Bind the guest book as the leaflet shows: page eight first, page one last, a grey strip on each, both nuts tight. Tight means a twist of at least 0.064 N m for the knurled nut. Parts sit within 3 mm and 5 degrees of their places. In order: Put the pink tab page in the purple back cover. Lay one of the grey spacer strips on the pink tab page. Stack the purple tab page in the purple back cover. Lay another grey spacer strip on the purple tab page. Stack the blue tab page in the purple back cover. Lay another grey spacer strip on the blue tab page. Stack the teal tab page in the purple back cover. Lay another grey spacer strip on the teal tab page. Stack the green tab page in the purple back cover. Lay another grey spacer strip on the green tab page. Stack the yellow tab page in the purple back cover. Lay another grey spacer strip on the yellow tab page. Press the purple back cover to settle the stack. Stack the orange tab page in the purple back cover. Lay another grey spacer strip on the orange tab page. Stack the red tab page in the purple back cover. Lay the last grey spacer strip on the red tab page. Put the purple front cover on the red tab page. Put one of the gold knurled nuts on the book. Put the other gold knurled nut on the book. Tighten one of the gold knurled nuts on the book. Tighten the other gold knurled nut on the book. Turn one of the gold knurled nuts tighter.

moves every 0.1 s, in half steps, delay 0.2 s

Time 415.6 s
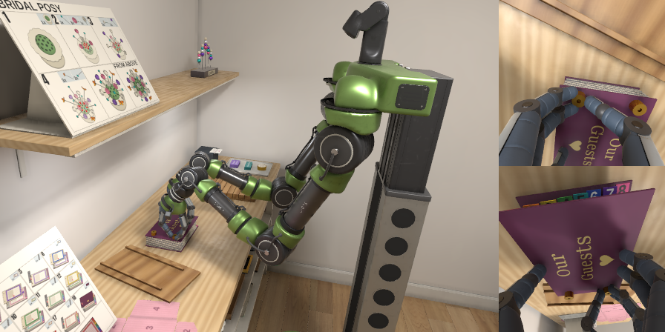C521 R438673556494591459597496477092t500445646i512555646m488553647e541647572 L442673529500600500401500514007t500512645i512486647m488489647e527648483

Lt500505500i500495499m500493499
Lm500493500
Lt500503501i500497500m500494500
Li500500501m500497500
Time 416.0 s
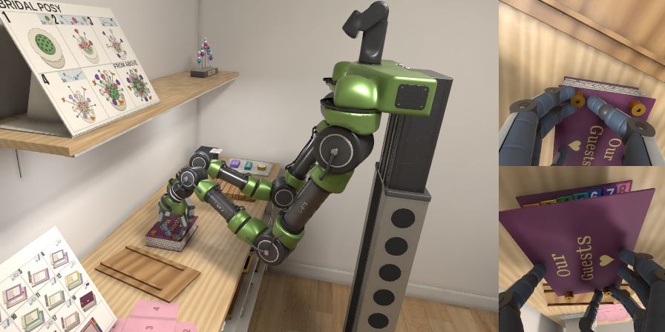C521 R438673556494591459597496477092t500445646i512555646m488553647e541647572 L442673529500600500401500513015t500516645i512482647m488485647e527648483

Li500501500
L503500499500482500500t500501500m500501500
L501502498500452500500t500502500
L501502498500424500500i500501500
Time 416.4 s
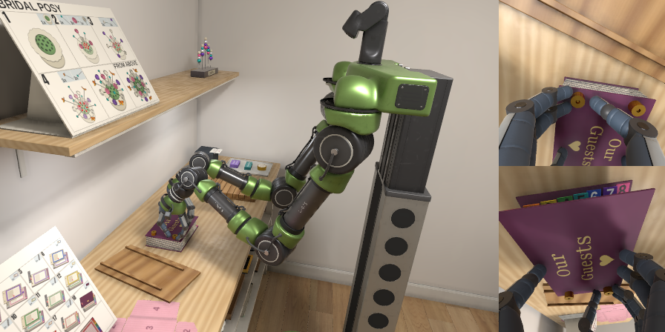C521 R438673556494591459597496477092t500445646i512555646m488553647e541647572 L442673529500600500401500513021t500519645i512480647m488480646e527648483

L502500496500410500500
L502500496500404500500
L502500496500404500500
L502500496498402499500
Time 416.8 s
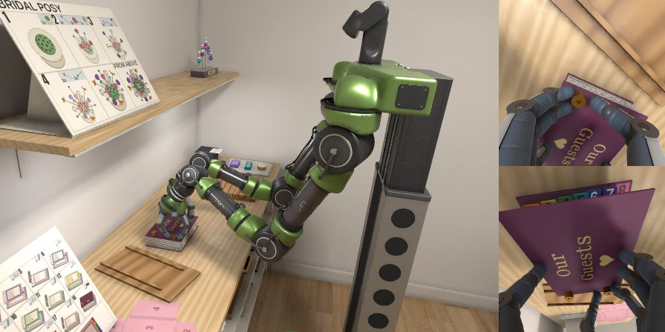C521 R438673556494591459597496477092t500445646i512555646m488553647e541647572 L442673528500600500402500479021t500520645i512481646m488481646e526647486

L502500496498404499500
L503500499497420501500
L500500500499450502500
Lt500499500
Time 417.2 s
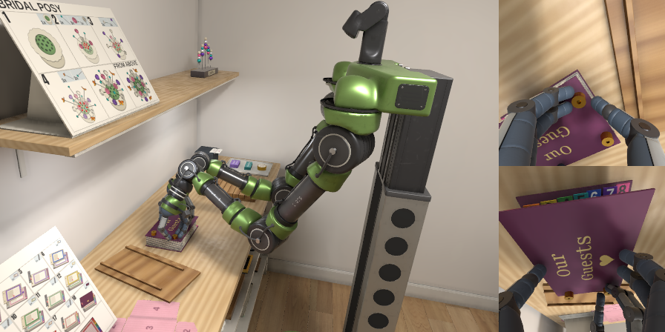C521 R438673556494591459597496477092t500445646i512555646m488553647e541647572 L442673528500600500429501429022t500520645i512482646m488481646e521643491

hold
L501500498
hold
Lt500495500i500504500m500505500
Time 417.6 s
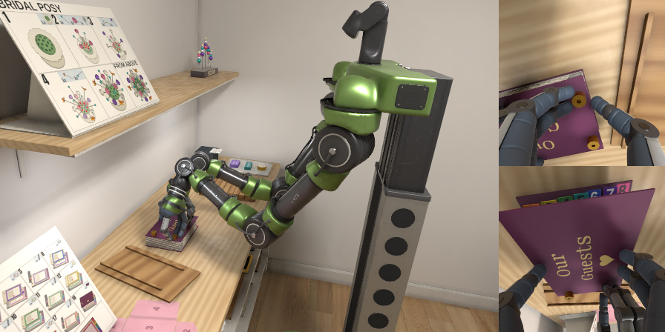C521 R438673556494591459597496477092t500445646i512555646m488553647e541647572 L442673528500600500446500416021t500520645i512482646m488481646e519641493

hold
Lt500495500i500504500
Lt500495500i500500501m500505500
Lt500495500i500499500m500505500
Lt500495500m500501500
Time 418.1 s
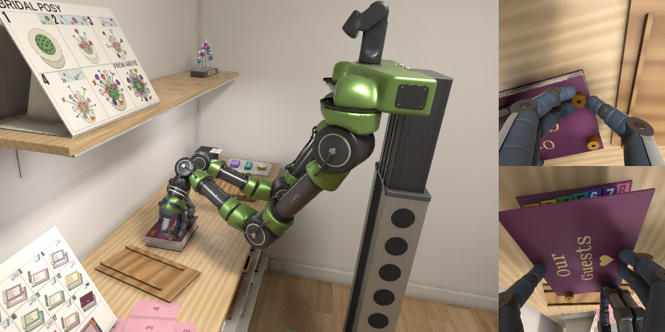C521 R438673556494591459597496477092t500445646i512555646m488553647e541647572 L442673528500600500446500416012t500514645i512484647m488485646e519641493

Lt500498499i500503499m500502499
Lt500495497i500506498m500505498
Lt500492495i500509497m500509496
Lt500492496
L502500501500508500500i500507498
L500500500500524500500m500507498
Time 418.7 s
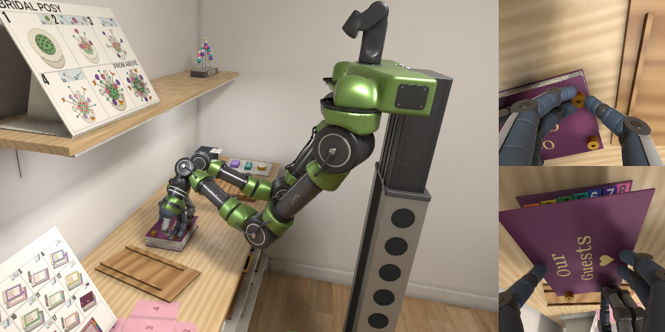C521 R438673556494591459597496477092t500445646i512555646m488553647e541647572 L442673528500600500446500416008t500511645i512485646m488487646e519641493

L500500500500538500500m500506498
L500500500500546500500t500492497
L500498500500548500500
L500500500500548500500
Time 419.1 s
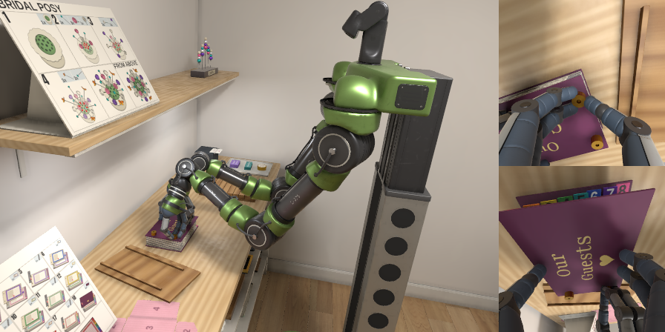C521 R438673556494591459597496477092t500445646i512555646m488553647e541647572 L442673528500600500438500422007t500511644i512486646m488488646e520642492

L500500500500548500500
L499500502500548500500
L499500502499548502500
L500500500499548502500
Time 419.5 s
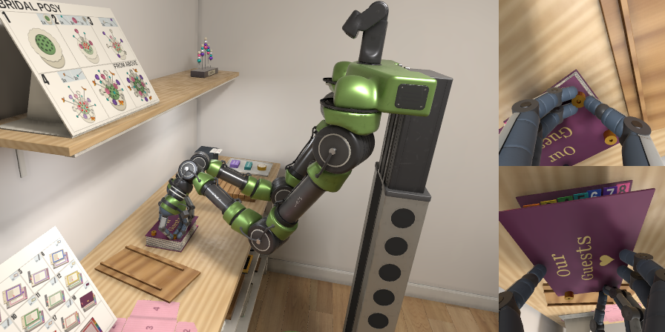C521 R438673556494591459597496477092t500445646i512555646m488553647e541647572 L442673528500600500418500442007t500511644i512486646m488488646e522644490

L500500500500548500500
L500500500500548500500
L500500500502548501500
L500500500502548501500
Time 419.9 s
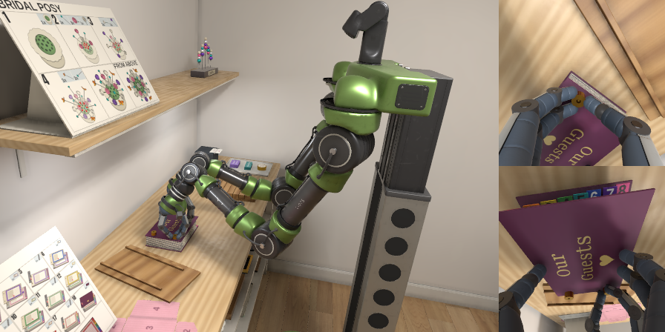C521 R438673556494591459597496477092t500445646i512555646m488553647e541647572 L442673528500600499405500467006t500511644i512486646m488488646e525646487

L500500500502548501500
L500500500500548500500
L500500500500540500500
hold
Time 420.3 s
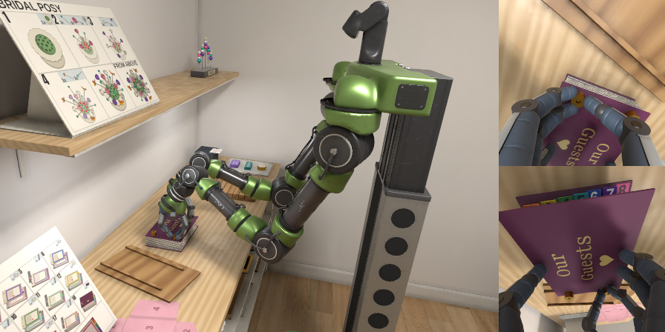C521 R438673556494591459597496477092t500445646i512555646m488553647e541647572 L442673529500600500400500495006t500510644i512485646m488489646e527647485

hold
Lt500493497i500509497
L501500498500502500500
hold
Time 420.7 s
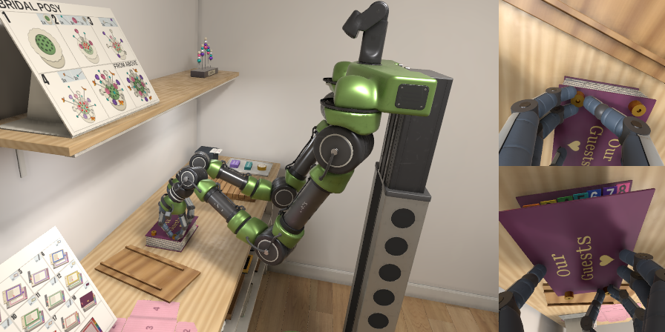C521 R438673556494591459597496477092t500445646i512555646m488553647e541647572 L442673529500600500401500513006t500510644i512485646m488489646e527648483

hold
hold
Lt500497499i500505499m500502499
Lt500499500i500501500m500500501
Lt500502500i500498500m500498500
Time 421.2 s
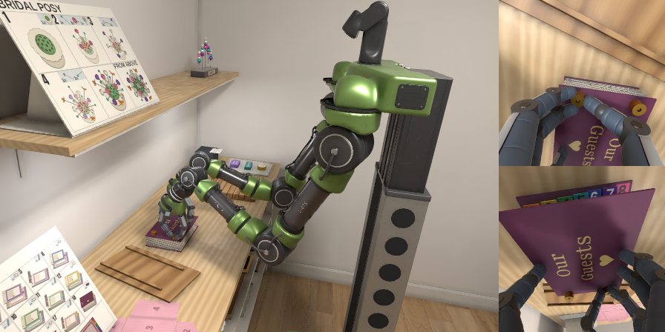C521 R438673556494591459597496477092t500445646i512555646m488553647e541647572 L442673529500600500401500514008t500511645i512484647m488489646e527648483

Lt500503500i500497500m500497500
L501500498t500504500i500496500m500496500
Li500496500m500496500
Li500496500
Lm500498499
hold
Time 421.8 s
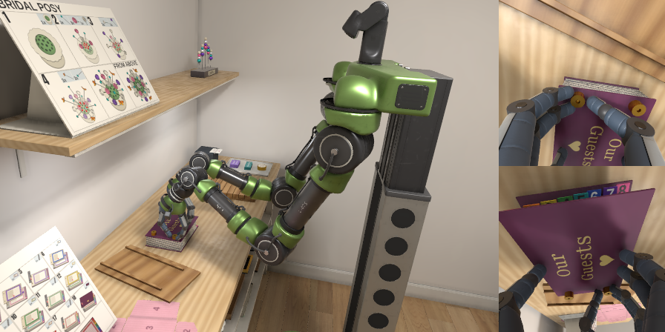C521 R438673556494591459597496477092t500445646i512555646m488553647e541647572 L442673529500600500401500514015t500515645i512481646m488484646e527648483

hold
Li500501500m500501500
Lm500501500
L500500500500482500500
L501500498500452500500
L501500498500424500500
L502500496500408500500
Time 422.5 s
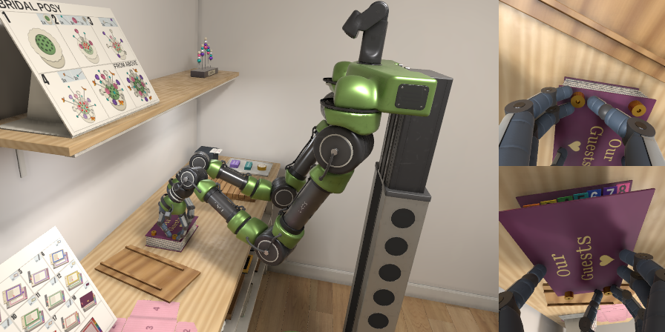C521 R438673556494591459597496477092t500445646i512555646m488553647e541647572 L442673529500600500401500512017t500516645i512480646m488484645e527648483

L502500496499404502500
L502500496499404502500t500502499i500501500m500499500
L502500496499404502500
L501500498500404500500t500502500
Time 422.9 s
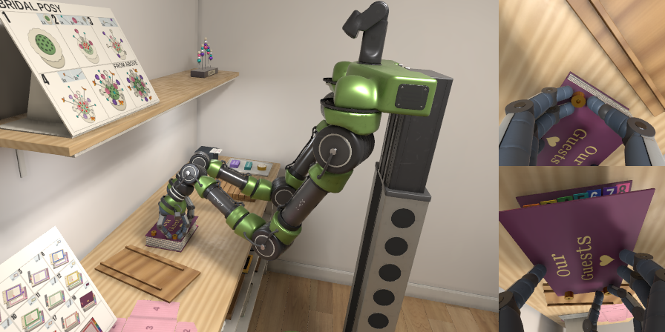C521 R438673556494591459597496477092t500445646i512555646m488553647e541647572 L442673528501600500406501465016t500515645i512480646m488484645e525646487

L503500499500420500500
L502498501498450499500t500500501i500499501
hold
hold
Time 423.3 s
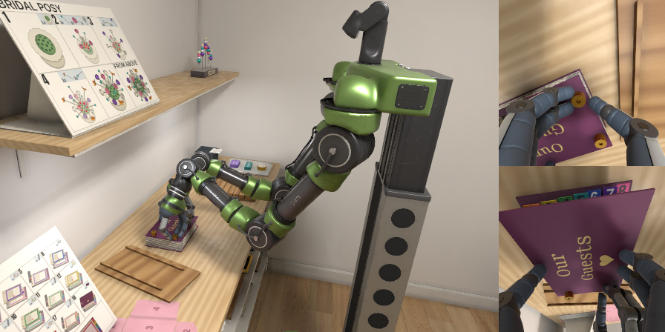C521 R438673556494591459597496477092t500445646i512555646m488553647e541647572 L442673528500600500439500421018t500518644i512482646m488483645e520642492

L501500498500500500500
hold
Lt500496500i500505500m500502501
Li500505500
Li500505500m500503501
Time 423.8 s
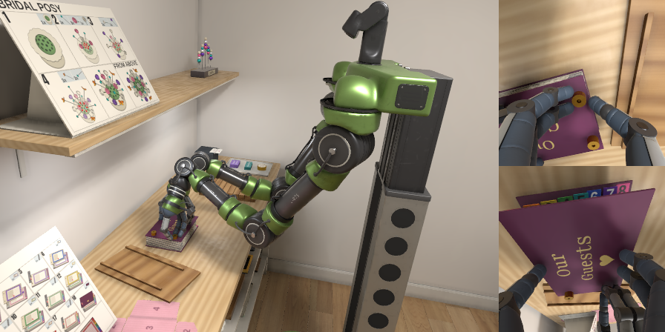C521 R438673556494591459597496477092t500445646i512555646m488553647e541647572 L442673528500600500446500416018t500517645i512481647m488483645e518641493

Lt500496501i500505500m500504501
Li500501500m500505500
Lt500501500m500505500
Lt500498499i500502499m500502499
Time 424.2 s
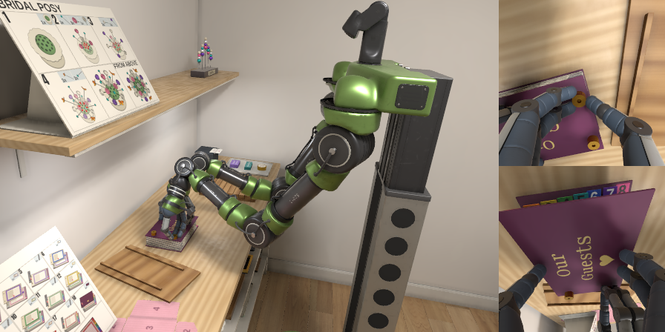C521 R438673556494591459597496477092t500445646i512555646m488553647e541647572 L442673528500600500446500416010t500513646i512485647m488486647e518641493

Lt500495497i500505498m500504498
Lt500491496i500508497m500506497
Lt500489496i500509497m500508497
L500500500500508500500
L500500500500524500500t500491497
L500500500500538500500
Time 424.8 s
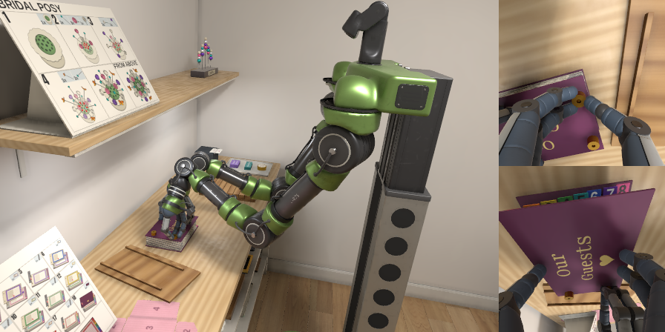C521 R438673556494591459597496477092t500445646i512555646m488553647e541647572 L442673528500600500446500416007t500511645i512486646m488488646e518641493

L500500500500546500500
L500500500500548500500
L499500502500548500500
L501500503502548501500
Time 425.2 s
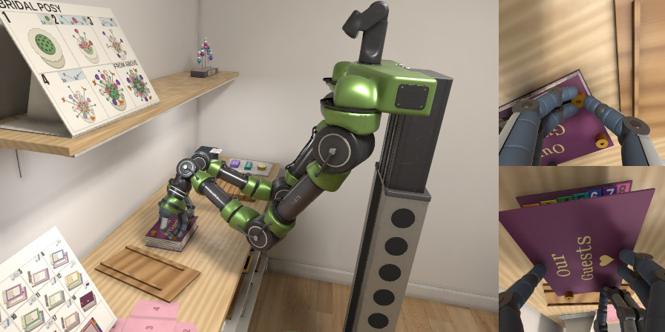C521 R438673556494591459597496477092t500445646i512555646m488553647e541647572 L442673528500600500430500429006t500511645i512486646m488489646e520642492

L501500503502548501500
L502500501502548501500
L500500500500550500500i500510497m500504499
L500500500500550500500
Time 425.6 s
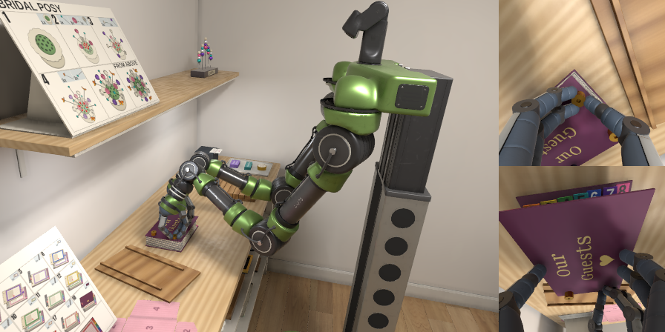C521 R438673556494591459597496477092t500445646i512555646m488553647e541647572 L442673528500600500413500451006t500511645i512485647m488490646e523645489

L500500500499548502500
L501502498499548502500t500491496i500510496m500501499
L501502498500548500500
L500502500500548500500
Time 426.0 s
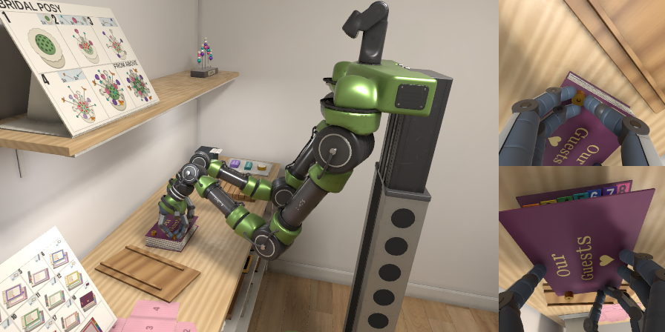C521 R438673556494591459597496477092t500445646i512555646m488553647e541647572 L442673529500600500403500478005t500511645i512484647m488492646e525646487

L500500500500548500500i500511496
L501500498502540501500
L501500498502526501500
Li500511497m500498501
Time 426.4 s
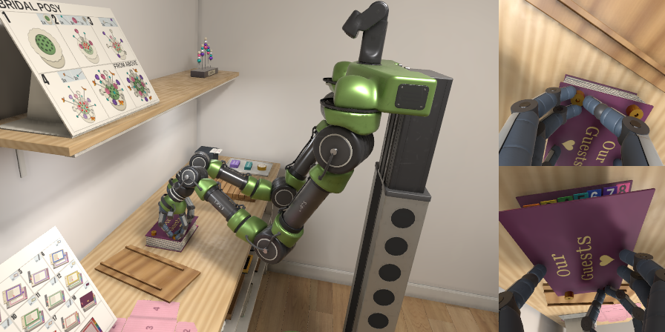C521 R438673556494591459597496477092t500445646i512555646m488553647e541647572 L442673529500600499400500506004t500510645i512484647m488493645e527648484

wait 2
Lt500494498i500509498
Lt500498499i500503499m500499500
Lt500501500i500499500
Lt500502500i500498500m500498500
Lt500503500i500497500m500496500
Lt500504500i500496500m500494500
